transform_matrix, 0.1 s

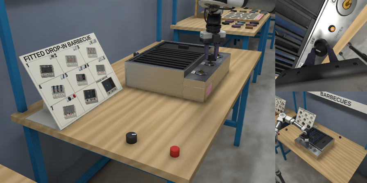R 624 -163 141, -1 0 -100, -75 -66 0, 36. Base. Camera 312 1115 543, 45 -79 -42, -87 -49 -2
matrix: 0.660 -0.751 -0.007 0.624 -0.751 -0.660 0.000 -0.163 -0.004 0.005 -1.000 0.141; gripper: 0.036
base: 0.000 0.000 0.000

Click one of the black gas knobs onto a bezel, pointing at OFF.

matrix: 0.660 -0.751 -0.005 0.624 -0.751 -0.660 0.000 -0.163 -0.004 0.004 -1.000 0.130; gripper: 0.026
